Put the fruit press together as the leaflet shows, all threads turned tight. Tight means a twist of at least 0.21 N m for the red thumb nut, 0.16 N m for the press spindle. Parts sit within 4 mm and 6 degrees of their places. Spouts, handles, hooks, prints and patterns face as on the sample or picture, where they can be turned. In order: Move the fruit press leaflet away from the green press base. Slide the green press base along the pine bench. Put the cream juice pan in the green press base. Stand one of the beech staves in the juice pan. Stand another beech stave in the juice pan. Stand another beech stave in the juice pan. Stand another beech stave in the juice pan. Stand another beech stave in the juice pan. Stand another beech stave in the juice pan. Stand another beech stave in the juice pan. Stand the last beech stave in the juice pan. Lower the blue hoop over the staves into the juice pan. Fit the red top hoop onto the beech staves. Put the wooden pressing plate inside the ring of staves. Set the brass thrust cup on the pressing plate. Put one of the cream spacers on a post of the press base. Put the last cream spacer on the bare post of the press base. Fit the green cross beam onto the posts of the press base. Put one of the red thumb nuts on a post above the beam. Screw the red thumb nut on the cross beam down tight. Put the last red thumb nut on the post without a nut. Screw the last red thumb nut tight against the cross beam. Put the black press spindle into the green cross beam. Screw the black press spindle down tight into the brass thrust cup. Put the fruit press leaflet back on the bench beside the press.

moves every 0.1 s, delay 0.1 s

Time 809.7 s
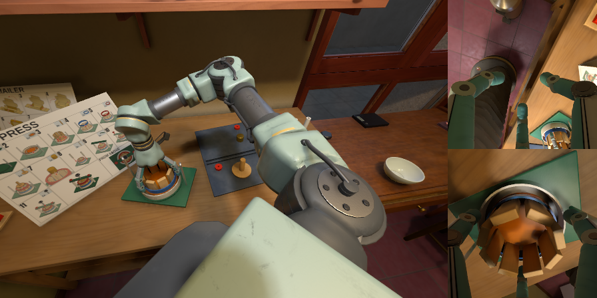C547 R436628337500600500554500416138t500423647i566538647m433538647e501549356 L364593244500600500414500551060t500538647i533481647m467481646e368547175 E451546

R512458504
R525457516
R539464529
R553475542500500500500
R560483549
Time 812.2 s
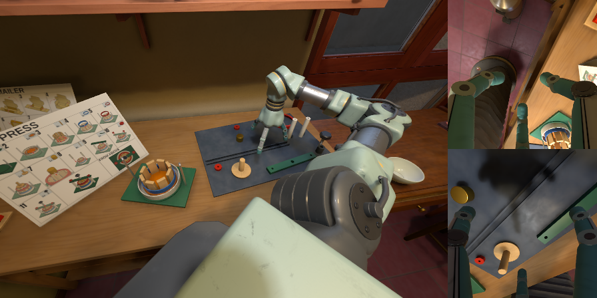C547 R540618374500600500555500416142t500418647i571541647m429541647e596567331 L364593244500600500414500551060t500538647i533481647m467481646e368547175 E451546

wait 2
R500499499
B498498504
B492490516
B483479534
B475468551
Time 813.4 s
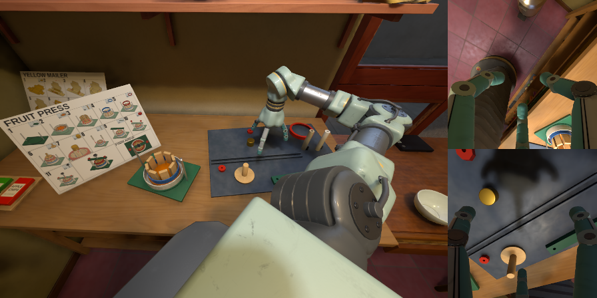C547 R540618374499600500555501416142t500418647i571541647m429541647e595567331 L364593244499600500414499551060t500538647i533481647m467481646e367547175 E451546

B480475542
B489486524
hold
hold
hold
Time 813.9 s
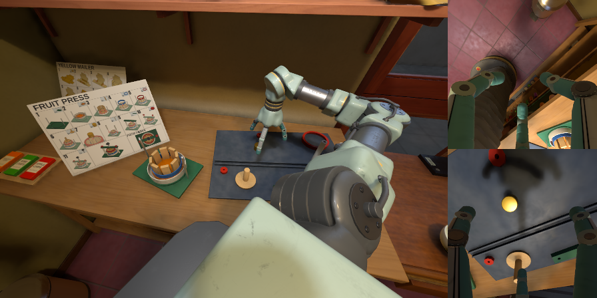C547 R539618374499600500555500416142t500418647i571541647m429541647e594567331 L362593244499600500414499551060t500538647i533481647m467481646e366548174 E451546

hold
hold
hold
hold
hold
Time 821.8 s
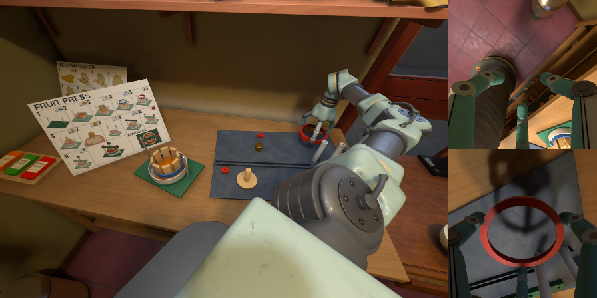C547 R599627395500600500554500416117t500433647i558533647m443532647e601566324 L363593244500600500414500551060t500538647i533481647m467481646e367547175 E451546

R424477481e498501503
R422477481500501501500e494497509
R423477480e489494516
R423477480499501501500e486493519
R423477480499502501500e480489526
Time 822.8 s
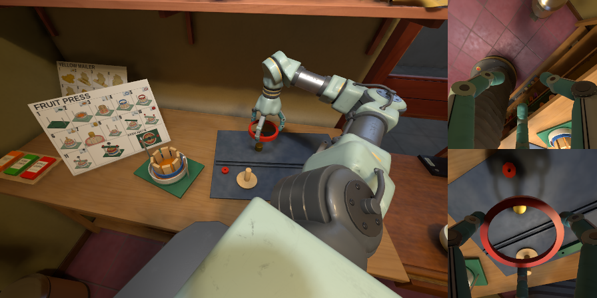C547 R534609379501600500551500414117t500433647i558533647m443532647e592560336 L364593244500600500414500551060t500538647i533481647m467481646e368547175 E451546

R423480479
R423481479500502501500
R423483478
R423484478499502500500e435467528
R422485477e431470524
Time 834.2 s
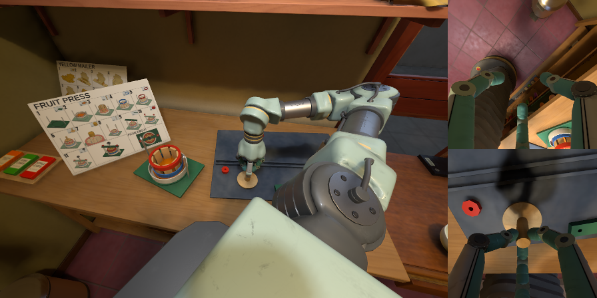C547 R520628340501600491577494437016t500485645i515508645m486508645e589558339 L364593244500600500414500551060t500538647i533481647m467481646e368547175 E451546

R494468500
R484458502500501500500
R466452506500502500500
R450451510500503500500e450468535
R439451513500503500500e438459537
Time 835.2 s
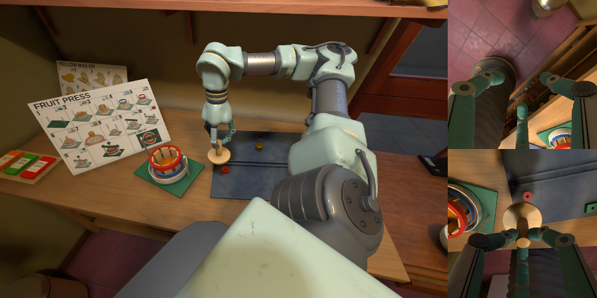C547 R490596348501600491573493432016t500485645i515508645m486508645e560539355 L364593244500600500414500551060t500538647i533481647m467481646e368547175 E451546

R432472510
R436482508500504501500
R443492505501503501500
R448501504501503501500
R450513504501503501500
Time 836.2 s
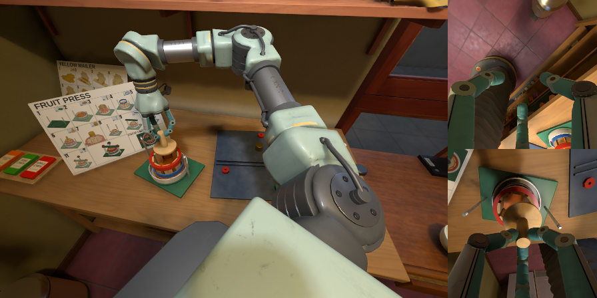C547 R442596354500600491567493426016t500485645i515508645m486508645e513534358 L364593244500600500414500551060t500538647i533481647m467481646e368547175 E451546

R499516500
hold
hold
R501499499
hold
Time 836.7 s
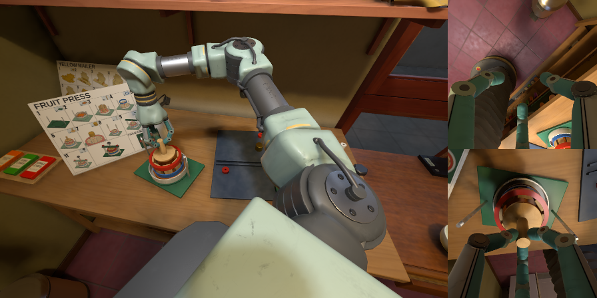C547 R440604355500600491567493426016t500485645i515508645m486508645e511539358 L364593244500600500414500551060t500538647i533481647m467481646e368547174 E451546

hold
hold
hold
R502499499
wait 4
R501501499501500501500
R500503499
R500505499501499501500
R500506500
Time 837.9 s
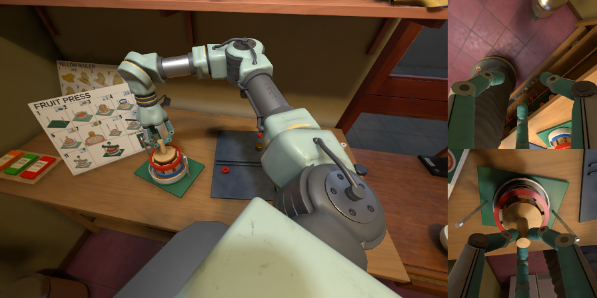C547 R440605354500600492567494426016t500485645i515508645m486508645e511539358 L364593244500600500414500551060t500538647i533481647m467481646e368547175 E451546

R501506500
R501506500
R501506499
R501505499
R501503499
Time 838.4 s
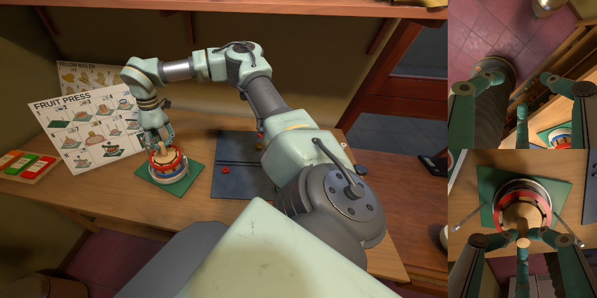C547 R440608355499600492567494426016t500485645i515508645m486508645e511541358 L364593244500600500414500551060t500538647i533481647m467481646e368547174 E451546

hold
hold
hold
R501505499
R501511499
R502518499
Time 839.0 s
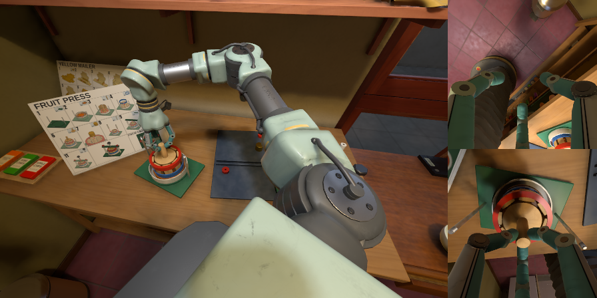C547 R440609355499600492567495426016t500485645i515508645m486508645e511542358 L364593244500600500414500551060t500538647i533481647m467481646e368547175 E451546

R502521500
R502522500
R501521500
R501517499
R501514499
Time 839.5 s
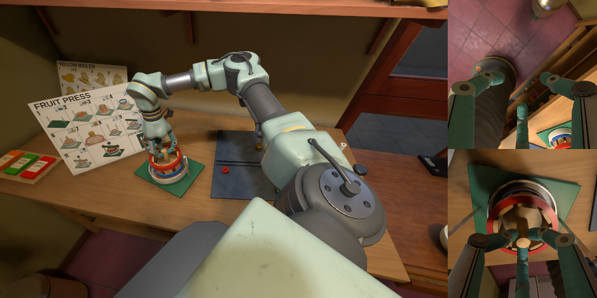C547 R440618355499600492567494426016t500485645i515508645m486508645e510547359 L364593244500600500414500551060t500538647i533481647m467481646e368547174 E451546

hold
R501503499
hold
hold
Rt500511495i485492493m514492493
Rt500501500i499500500m501500500
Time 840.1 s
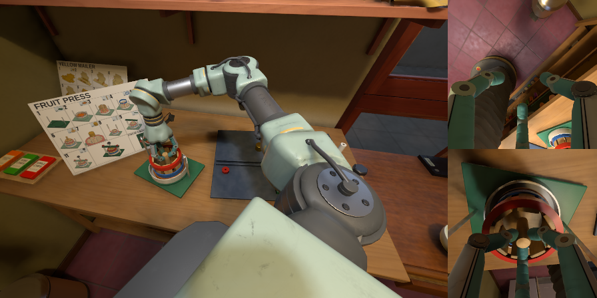C547 R440622355499600492567495426017t500485646i515509646m486509646e510549359 L364593244500600500414500551060t500538647i533481647m467481646e368547175 E451546

Rt500498500i501501500m499501500
R501498500t500497500i502501500m498501500
R500493499t500497499i503501499m497501499
R501484499t500491500i507504500m493504500
R506472501t500483500i515508500m485508500
R516466504501500500500t500476501i520512501m480512501
R532471509
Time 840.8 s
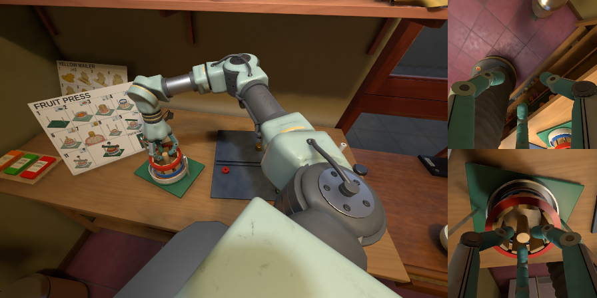C547 R440618355499600492567494426036t500474646i523513646m478513646e511547359 L364593244500600500414500551060t500538647i533481647m467481646e368547174 E451546

R546482513501501499500
R554492516501501499500
R555497516m498501500
R553499516501500500500e548498500
R554501516501500500500
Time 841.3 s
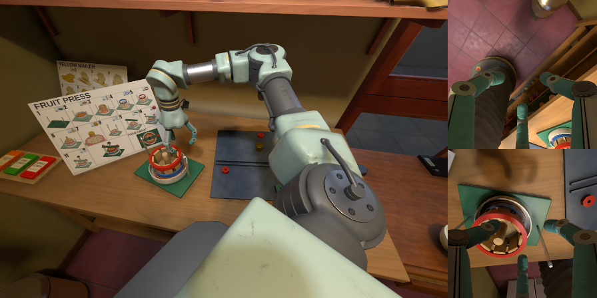C547 R457611360500600494567496426072t500456646i538522646m462522646e527543361 L364593244500600500414500551060t500538647i533481647m467481646e368547174 E451546

R560501518502501500500
R568503520
R575504521502501499500
R578506521
R578507521502500499500
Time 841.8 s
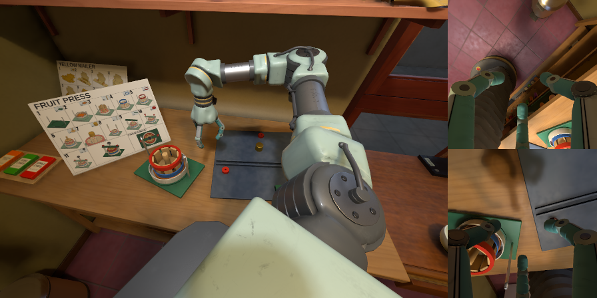C547 R483612368499600496566497425073t500456646i538522646m462522646e553544358 L364593244500600500414500551060t500538647i533481647m467481646e368547175 E451546

R578509521502500500500
R577509521502501500500
R577509520502501499500
R575510520502501499500
R570513518
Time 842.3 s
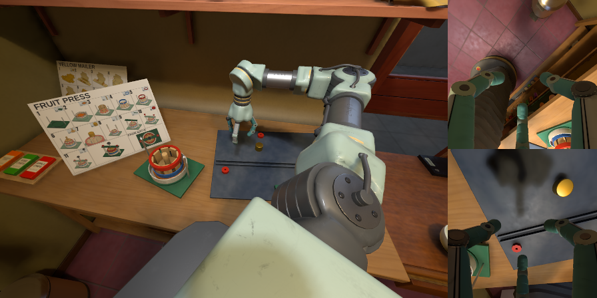C547 R515616378499600498565499424073t500456646i538522646m462522646e579552347 L364593244500600500414500551060t500538647i533481647m467481646e368547175 E451546

R557522514502501499500
R542529510
R524531506
R511525503
R503515500
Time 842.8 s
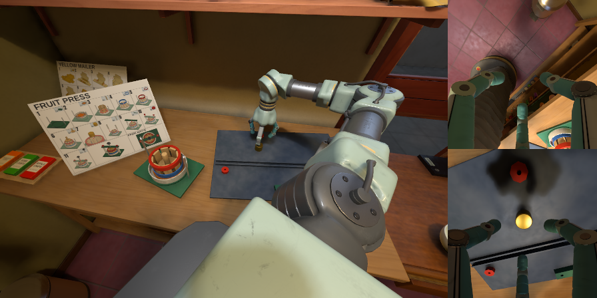C547 R538626384500600500565500424073t500456646i538522646m462522646e590558338 L364593244500600500414500551060t500538647i533481647m467481646e367547175 E451546

hold
hold
hold
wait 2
R499498498
hold
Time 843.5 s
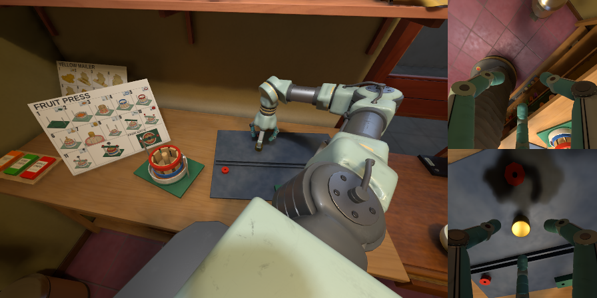C547 R539630385500600500565500424073t500456646i538522646m462522646e590558338 L364593244500600500414500551060t500538647i533481647m467481646e368547175 E451546

hold
hold
R499502500500499500500t500504500i497498500m503498500
R499507501t500512500i490494500m510494500
R499515501500499501500i490494500m510494500
R500519500t500512500i490494500m510494500
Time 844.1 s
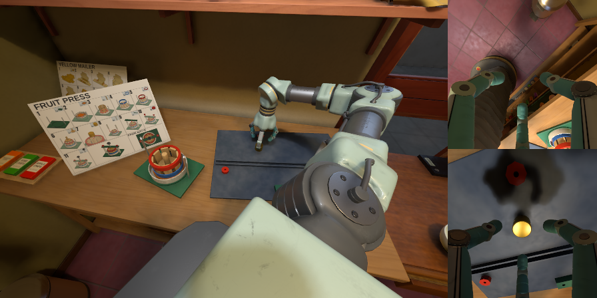C547 R538631385500600500565500424066t500460647i536521646m464521647e590558338 L364593244500600500414500551060t500538647i533481647m467481646e368547175 E451546

R500519499t500512500i490494500m510494500
R500515498t500510500i490494500m510494500
Rt500505499i493496498m507496498
R500502499t500502500i498499500m502499500
Rt500504498i495497498m505497498
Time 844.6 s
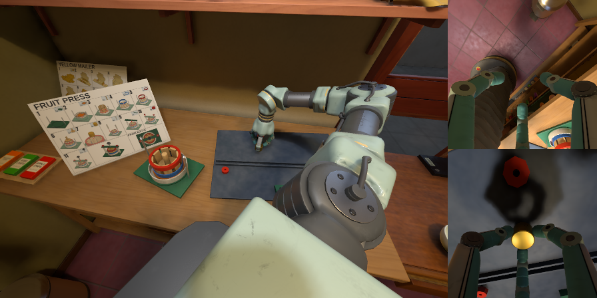C547 R538639385499600500565500424033t500476646i521512646m479512646e588558339 L364593244500600500414500551060t500538647i533481647m467481646e368547175 E451546

Rt500513496i485491494m515492494
Rt500520491i476486487m524486487
Rt500521490i474485485m525485485
Ri475485485
Rt500519491i476486486m524486486
Rt500518491i477486486
Rm523487486
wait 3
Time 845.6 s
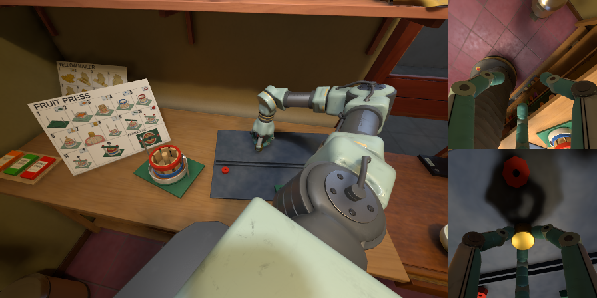C547 R538639385499600500565500424028t500479646i520512646m480511646e588558339 L364593244500600500414500551060t500538647i533481647m467481646e368547175 E451546

R500492499
R500484498
R495470497
R488459495
R475455492500501500500
R463457488
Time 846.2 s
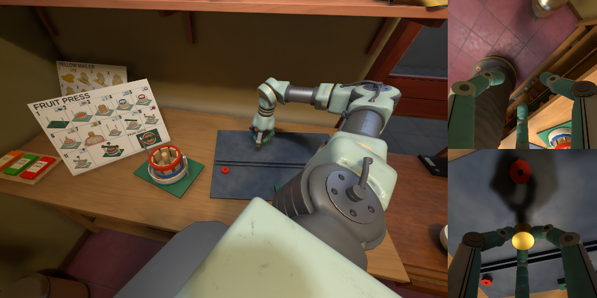C547 R536630384499600500565501424028t500479646i520512646m481511646e589558338 L364593244500600500414500551060t500538647i533481647m467481646e368547175 E451546

R448463484500502500500
R438468482500502500500
R431472480500502500500e455481529
R429475479500502500500e448477530
R428477479500503500500
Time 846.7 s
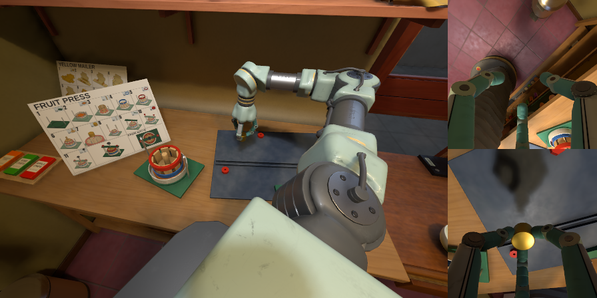C547 R513616378500600500563501423028t500479646i520511646m481511646e579553346 L364593244500600500414500551060t500538647i533481647m467481646e368548175 E451546

R428478479500503500500
R428479478500503500500
R427480478
R427482477500502500500
R427484477500502501500
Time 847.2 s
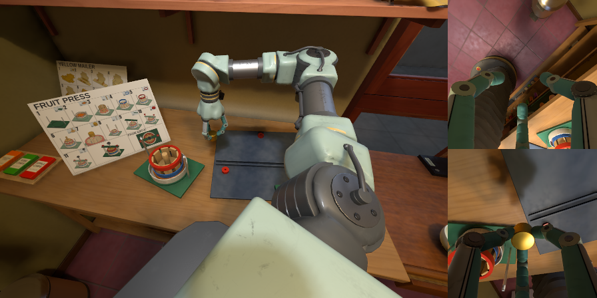C547 R482608370500600501560500420028t500479646i520511646m481511646e555544357 L364593244500600500414500551060t500538647i533481647m467481646e368547175 E451546

R428487475500503501500
R429490474500503501500
R432495473
R438501474500502500500
R450509478
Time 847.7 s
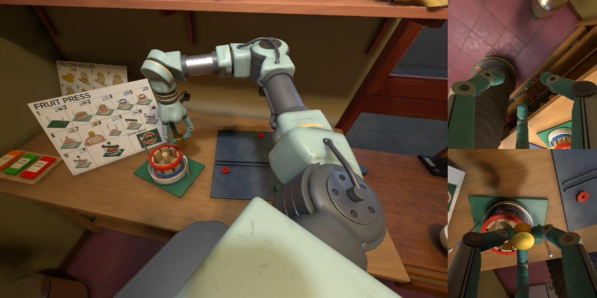C547 R452604360500600500557500418028t500479646i520511646m481511646e526540360 L364593244500600500414500551060t500538647i533481647m467481646e368547175 E451546

R463517483500502501500
R479520490500501501500
R491520496
R499513499
hold
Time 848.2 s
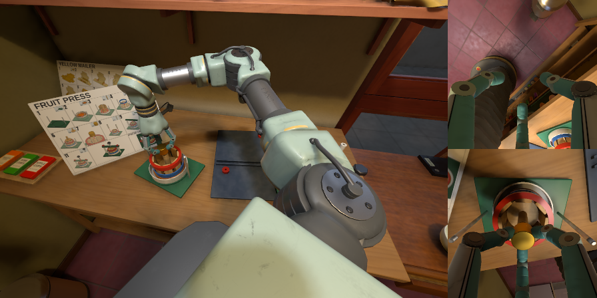C547 R440611354500600500556500417028t500479646i520511646m481511646e510543358 L364593244500600500414500551060t500538647i533481647m467481646e369547174 E451546

hold
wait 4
R502499500
hold
hold
R502498499i477485486m523488487
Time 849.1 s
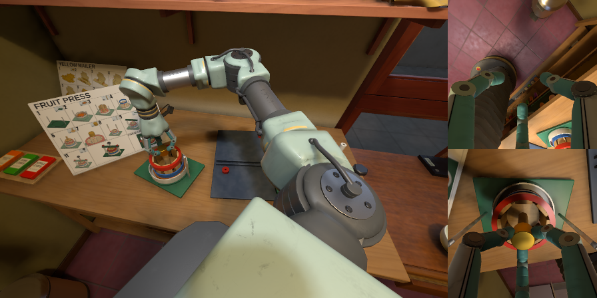C547 R440613354500600500556500417028t500479646i520511646m481511646e510545359 L364593244500600500414500551060t500538647i533481647m467481646e368547174 E451546

hold
hold
R501498500
R502500500501500501500
R502501501
R502503500
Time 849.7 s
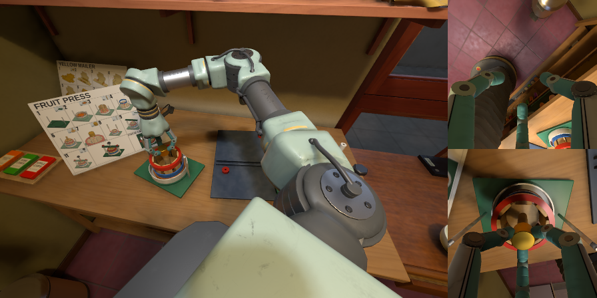C547 R440613355500600500556501417028t500479646i520511646m481511646e510545359 L364593244500600500414500551060t500538647i533481647m467481646e368547174 E451546

R501503500
R501504499
R501504498
R501504498
R501503498
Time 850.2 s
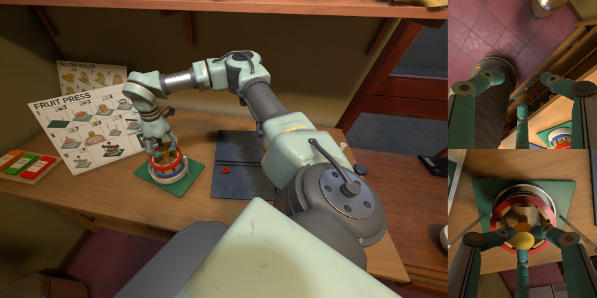C547 R440615355499600501556501417028t500479646i520511646m481511646e511546359 L364593244500600500414500551060t500538647i533481647m467481646e368547174 E451546

hold
hold
hold
R501499499t500514493i482489490m517490491
Rt500505498i494496497m506497497
Rt500499500i501500500m499500500
